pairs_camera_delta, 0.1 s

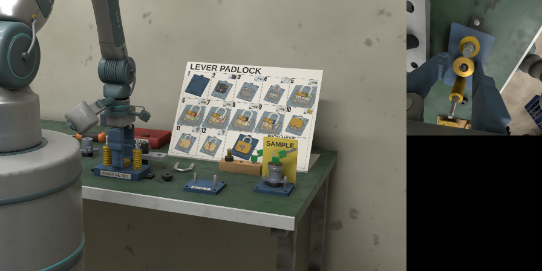R -224 73 1651, -1 97 25, -35 23 -91, 49. Base. Camera 518, 1 -97 -25

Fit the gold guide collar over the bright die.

position x=+0 y=-7 z=-3 rotation rx=+0.1 ry=+0.0 rz=+0.0 grip=+7
